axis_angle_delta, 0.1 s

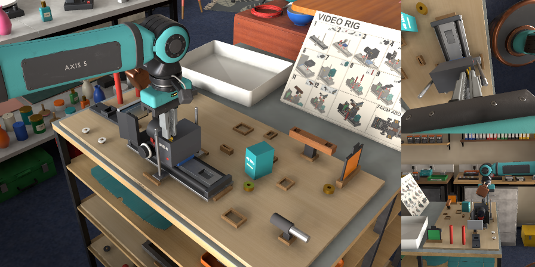R 492 -208 141, 0 0 -100, -96 29 0, 7. Base. Camera -151 -637 665, 73 39 -57, 47 -88 -1

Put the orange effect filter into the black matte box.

position: 0.7 -1.7 4.2; rotation: -0.78 -0.61 -0.16 0.1; gripper: 0.9
base: 0.0 0.0 0.0
